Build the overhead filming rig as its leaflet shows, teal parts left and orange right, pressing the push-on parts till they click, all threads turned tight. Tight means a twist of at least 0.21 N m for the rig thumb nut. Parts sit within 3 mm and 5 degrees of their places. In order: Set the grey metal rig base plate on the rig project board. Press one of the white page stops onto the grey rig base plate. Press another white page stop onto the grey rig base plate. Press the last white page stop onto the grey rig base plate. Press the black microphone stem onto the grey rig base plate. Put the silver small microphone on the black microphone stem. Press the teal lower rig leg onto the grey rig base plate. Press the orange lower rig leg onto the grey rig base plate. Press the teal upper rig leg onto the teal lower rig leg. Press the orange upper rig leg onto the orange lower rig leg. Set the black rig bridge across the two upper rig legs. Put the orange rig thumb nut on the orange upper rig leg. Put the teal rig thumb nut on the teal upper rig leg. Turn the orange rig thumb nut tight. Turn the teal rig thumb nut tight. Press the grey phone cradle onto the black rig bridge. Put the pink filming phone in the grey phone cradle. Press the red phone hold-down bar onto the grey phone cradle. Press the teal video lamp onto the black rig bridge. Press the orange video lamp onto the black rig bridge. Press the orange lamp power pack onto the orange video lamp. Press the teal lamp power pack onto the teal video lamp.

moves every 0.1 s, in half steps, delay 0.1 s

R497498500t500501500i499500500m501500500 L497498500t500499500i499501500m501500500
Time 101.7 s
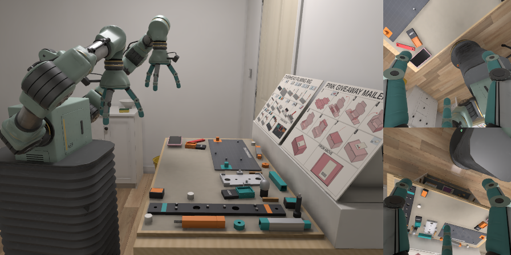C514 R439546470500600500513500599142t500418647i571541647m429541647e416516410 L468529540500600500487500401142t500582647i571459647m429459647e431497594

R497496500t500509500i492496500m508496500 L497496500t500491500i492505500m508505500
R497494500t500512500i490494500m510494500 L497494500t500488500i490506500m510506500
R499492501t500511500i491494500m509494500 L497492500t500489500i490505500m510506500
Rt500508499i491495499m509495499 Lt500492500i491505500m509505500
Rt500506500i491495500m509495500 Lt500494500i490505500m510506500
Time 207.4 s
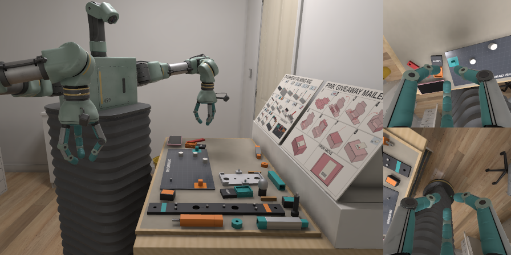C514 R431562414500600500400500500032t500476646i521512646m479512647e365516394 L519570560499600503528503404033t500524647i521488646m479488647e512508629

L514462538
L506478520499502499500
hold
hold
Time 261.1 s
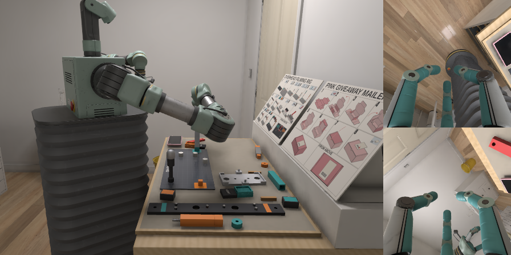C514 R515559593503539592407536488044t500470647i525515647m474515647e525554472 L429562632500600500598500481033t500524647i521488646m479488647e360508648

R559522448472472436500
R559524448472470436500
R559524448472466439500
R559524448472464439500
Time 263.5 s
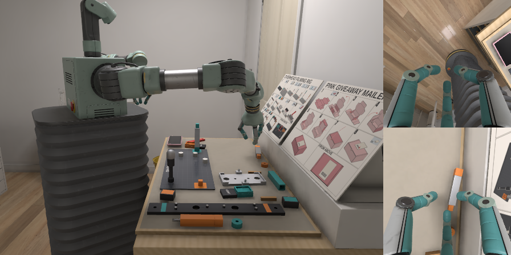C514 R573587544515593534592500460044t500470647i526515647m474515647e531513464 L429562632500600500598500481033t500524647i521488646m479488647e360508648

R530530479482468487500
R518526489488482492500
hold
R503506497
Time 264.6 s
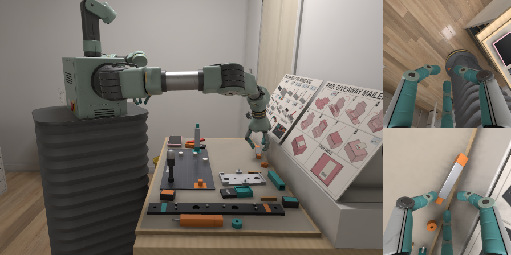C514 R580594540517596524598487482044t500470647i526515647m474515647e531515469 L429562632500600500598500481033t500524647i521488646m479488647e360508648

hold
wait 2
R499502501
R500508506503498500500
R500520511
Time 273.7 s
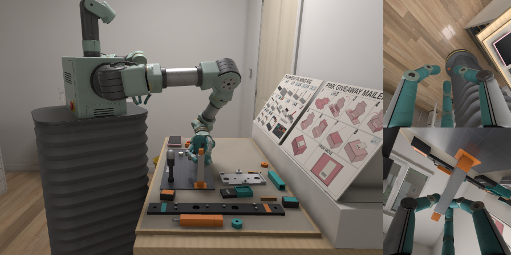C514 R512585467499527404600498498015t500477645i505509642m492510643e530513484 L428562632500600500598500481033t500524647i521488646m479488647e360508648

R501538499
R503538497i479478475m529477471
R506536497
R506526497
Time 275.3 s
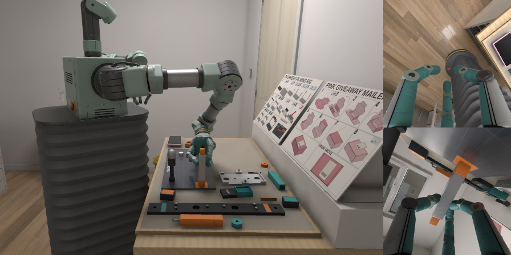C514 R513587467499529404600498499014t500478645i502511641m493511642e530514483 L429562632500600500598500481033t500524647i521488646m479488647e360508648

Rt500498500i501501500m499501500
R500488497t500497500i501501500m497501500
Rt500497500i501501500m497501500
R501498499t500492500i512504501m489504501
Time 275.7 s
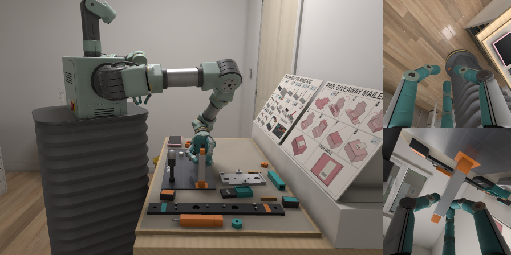C514 R513585467499529404600498499021t500475646i505513642m491513643e530513483 L429562632500600500598500481033t500524647i521488646m479488647e360508648

R501504501i518506503m484505502
R503508506t500497501i519503504m485502503
R505500515i512501503m491500502
R507490528i506499502
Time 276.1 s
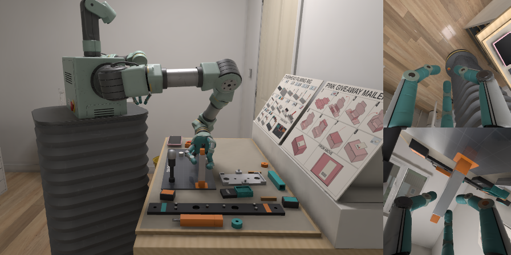C514 R513586468499529404600498499043t500468646i523517645m476516646e530513484 L429562632500600500598500481033t500524647i521488646m479488647e360508648

R517480538507498501500
R531480543516498501500
R561486537530498503500
R589494530544498502500i501500500e506462437
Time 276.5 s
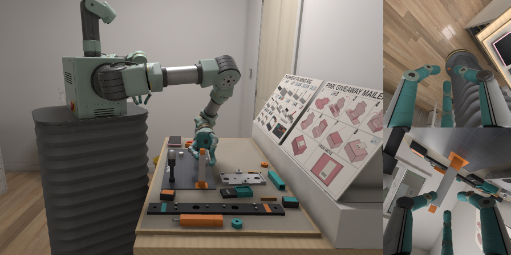C514 R517584474500533406600499499045t500469647i526516646m474515646e529510487 L429562632500600500598500481033t500524647i521488646m479488647e360508648

R614500521555498502500e510474403
R629506516562498503500e508482388
R638508513565496503500e504490389
R639508511567494502500e500500397
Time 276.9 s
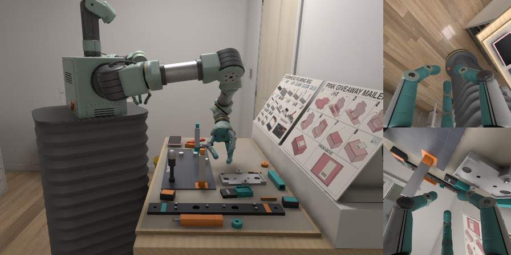C514 R535585479499560420600501500045t500469647i527516646m474515646e530505474 L429562632500600500598500481033t500524647i521488646m479488647e360508648

R639508511567494502500e498512405
R639510511567494502500e497524418
R639512511567494502500e497536432
R635512510565494500500
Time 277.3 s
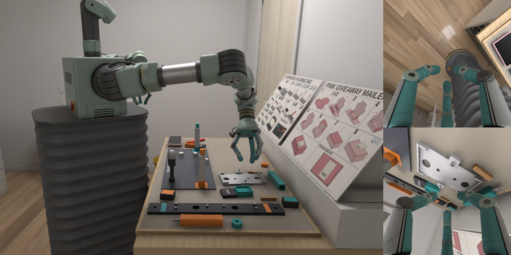C514 R558588482500585448600502503045t500469647i527516646m474515646e530506457 L429562632500600500598500481033t500524647i521488646m479488647e360508648

R619518507558494499500
R598524503548496498500
R565526500532496497500
R537522499518498498500
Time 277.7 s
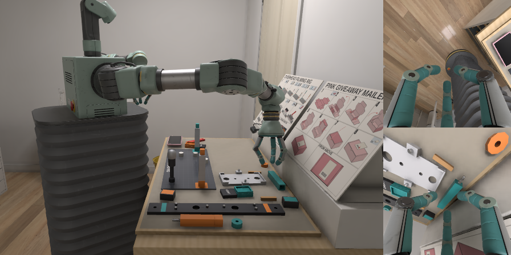C514 R578591484501597477600501506045t500469647i527516646m474515646e529512450 L429562631500600500598500481033t500524647i521488646m479488647e360508648

R514514499
hold
R497500500503500500500
hold
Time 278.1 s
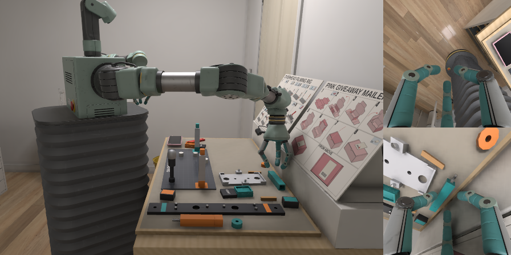C514 R581594484502598482600500507045t500469647i527516646m474515646e529515449 L429562632500600500598500481033t500524647i521488646m479488647e360508648

hold
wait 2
R499498499
R499500499t500498500i502501500m497501500
R497506497
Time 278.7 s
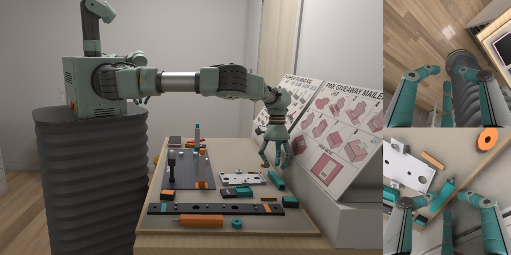C514 R581594484501599483600500507045t500469647i527516646m474515646e529516449 L429562632500600500598500481033t500524647i521488646m479488647e360508648

R497516497t500498500
R497528494
R498536493
R498540493
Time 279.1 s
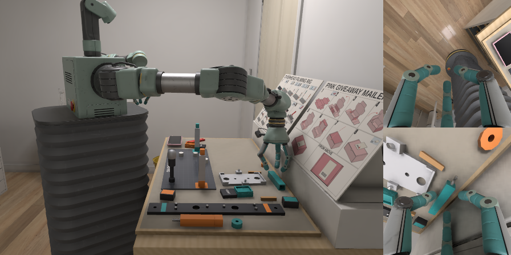C514 R581597484501598483600500507050t500467647i529517646m471516646e529517449 L429562632500600500598500481033t500524647i521488646m479488647e360508648

R501538493m501501501
R501532493m501502501
R500520494500500500500
hold
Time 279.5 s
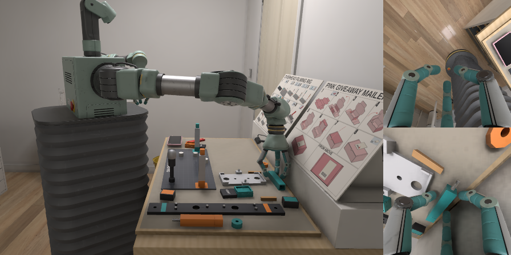C514 R581603483502598483600500507050t500467647i529517646m471515647e529521450 L429562632500600500598500481033t500524647i521488646m479488647e360508648

hold
Rm500502500
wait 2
Rt500505500i496497500m506498499
hold
Rt500505500m505497500
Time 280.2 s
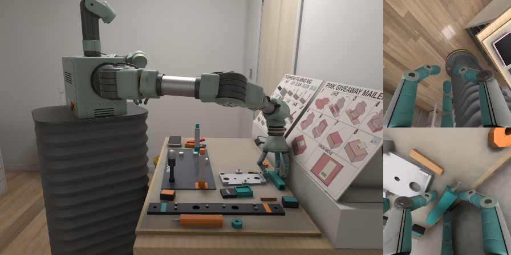C514 R581604483502598482600499506048t500468647i528517646m472516647e529521450 L429562632500600500598500481033t500524647i521488646m479488647e360508648

Rt500505500i496498500m504498500
Rt500505500i496498500m504498500
Rt500505500i496498500m505498500
Rt500503500i496498500m504497500
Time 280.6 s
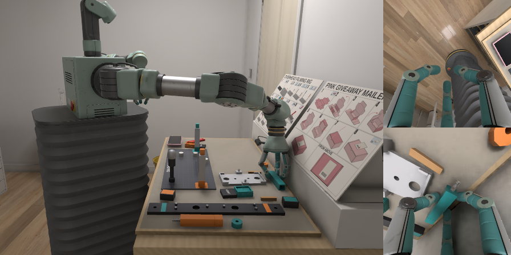C514 R581604483502598483600500507036t500475647i523514646m478513647e530521450 L429562632500600500598500481033t500524647i521488646m479488647e360508648

Rt500499500i496497500m499500500
Ri496497500m499500500
Ri495497500
Ri495497500
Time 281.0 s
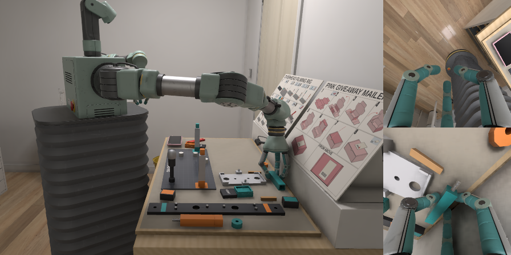C514 R581604483502598483600500507033t500475647i520512647m479512647e530521450 L429562632500600500598500481033t500524647i521488646m479488647e360508648

Rt500505498i495497498m506496498
Rt500514494i487491492m516491492
Rt500522490i479486485m524486485
Rt500523489i478485484m522486486
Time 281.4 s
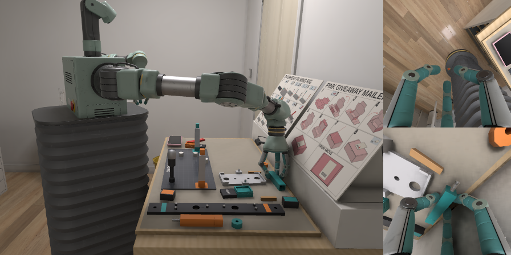C514 R581604483502598483600500507026t500476646i515510646m483511646e530521450 L429562632500600500598500481033t500524647i521488646m479488647e360508648

Rt500523489i483485488m513487491
Rt500522490i486486489m512487491
hold
hold
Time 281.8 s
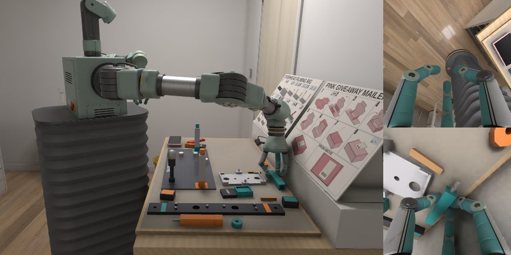C514 R581604483502598483600500507015t500476646i506510642m494510641e529522450 L429562631500600500598500481033t500524647i521488646m479488647e360508648

hold
hold
R497496500
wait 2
R497488500t500531482i478480479m521481480
R496476499t500535478i474478473m525479474
R490450505506500500500t500536478i473477472m526478473
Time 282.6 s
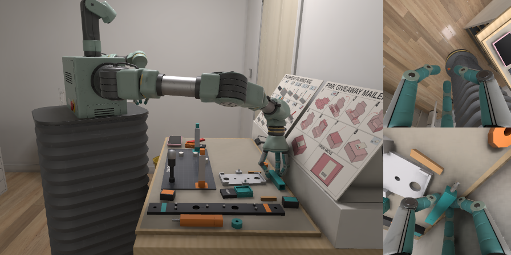C514 R581604483502598483600500507014t500477646i506510642m494510641e530521450 L429562631500600500598500481033t500524647i521488646m479488647e360508648

R482426511514500502500i473478472
R470400524527500503500
R459380533538500506500
R451368542547498505500
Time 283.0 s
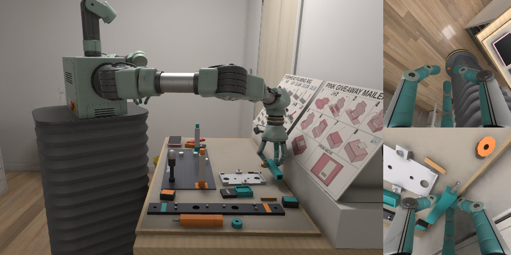C514 R578592486501600492600500507014t500477646i505510642m495510641e528516445 L429562632500600500598500481033t500524647i521488646m479488647e360508648

R445362545553498505500
R442360548554498506500
R441360549554500506500
R440364551554500506500e472480447
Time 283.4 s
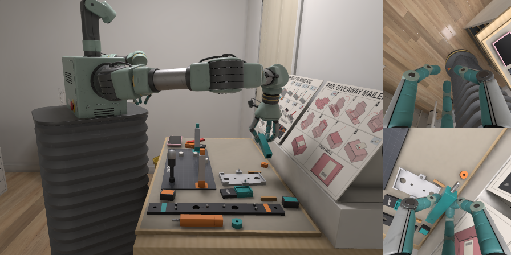C514 R569570495498598521600500508014t500477646i505510642m495510641e523510432 L429562631500600500598500481033t500524647i521488646m479488647e360508648

R437370553557498506500
R429394562557498506500
R417420573557498506500
R404452586555500505500
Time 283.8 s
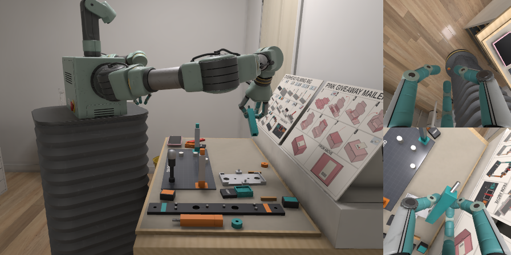C514 R559550505495586550600501509014t500477646i505510642m495510641e518508422 L429562631500600500598500481033t500524647i521488646m479488647e360508648

R395476596554500506500
R388492604557500506500
R384500608557498506500
R381502608557498506500e500538497
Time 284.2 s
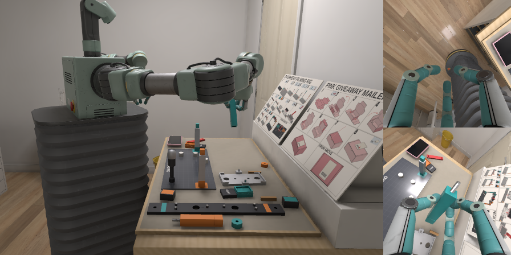C514 R543545522493567574600501509014t500477646i505510642m495510641e515514416 L429562631500600500598500481033t500524647i521488646m479488647e360508648

R383502607555498505500e510532509
R389502602553500505500
R398504596550500505500
R410506583544500505500
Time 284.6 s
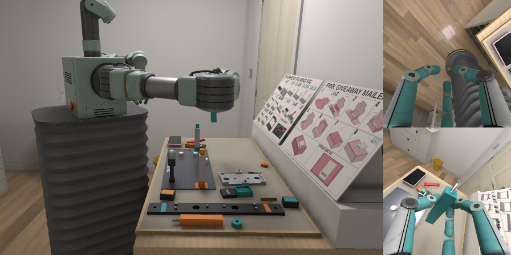C514 R525545540492542590600500509014t500477646i505510642m495510641e516519417 L429562631500600500598500481033t500524647i521488646m479488647e360508648

R423510565537498504500e523548543
R434512551530496503500e517568538
R449512537521498503500
R466514525514498502500
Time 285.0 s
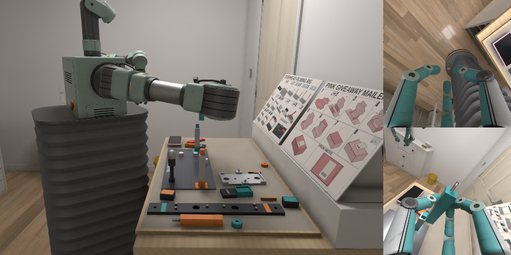C514 R513547551490523597600500510014t500477646i505510642m495510641e519526423 L429562632500600500598500481033t500524647i521488646m479488647e360508648

R482512513
R490506505506500500500
hold
hold
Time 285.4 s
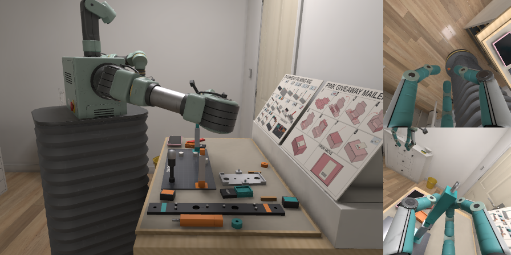C514 R510549554490518598599500510014t500477646i505510642m495510641e520535426 L429562632500600500598500481033t500524647i521488646m479488647e360508648

hold
R499498499
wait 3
R497500500496502499500
R497504500493504499500
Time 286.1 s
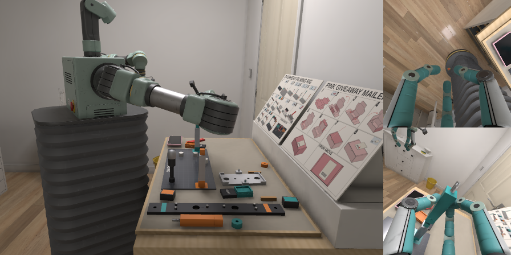C514 R510549554490518598599500510014t500477646i505510642m495510641e519536426 L429562632500600500598500481033t500524647i521488646m479488647e360508648

R497506500493504499500
R497510500
R497510500
R499512499
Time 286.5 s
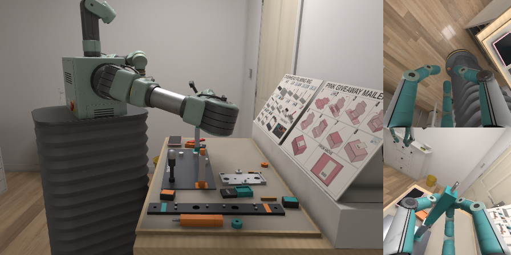C514 R510551554492521597600500508014t500477646i505510642m495510641e519537426 L429562632500600500598500481033t500524647i521488646m479488647e360508648

R499512499
R497512497
R497508497
hold
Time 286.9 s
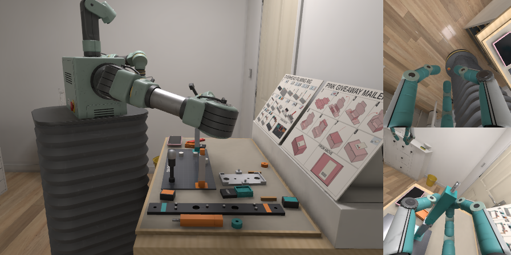C514 R510553554492522597600500508014t500477646i505510642m495510641e519539427 L429562632500600500598500481033t500524647i521488646m479488647e360508648

hold
hold
hold
R499508499
R497518497
